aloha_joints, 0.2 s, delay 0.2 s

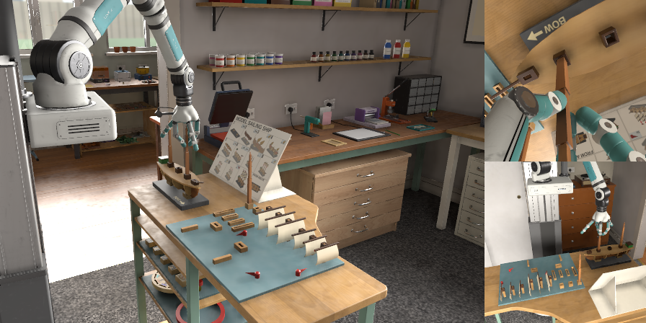R joints -37 44 102 -1 31 23, 497 329 244, 4 2 -100, 96 26 5, 11, tips 0 -12 147, 112 -37 130, 11 15 146, -5 9 147, -112 -36 130. Torso joints 938. Base. Camera -27 -1207 703, 42 85 -31, 90 -44 2
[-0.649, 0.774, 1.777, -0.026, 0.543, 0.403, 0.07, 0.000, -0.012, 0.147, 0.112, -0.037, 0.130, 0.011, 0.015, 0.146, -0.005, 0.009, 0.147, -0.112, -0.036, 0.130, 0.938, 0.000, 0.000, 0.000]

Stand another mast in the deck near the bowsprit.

[-0.649, 0.788, 1.773, -0.025, 0.533, 0.394, 0.04, 0.000, -0.013, 0.147, 0.112, -0.036, 0.130, 0.011, 0.014, 0.146, -0.004, 0.005, 0.145, -0.112, -0.036, 0.130, 0.938, 0.000, 0.000, 0.000]
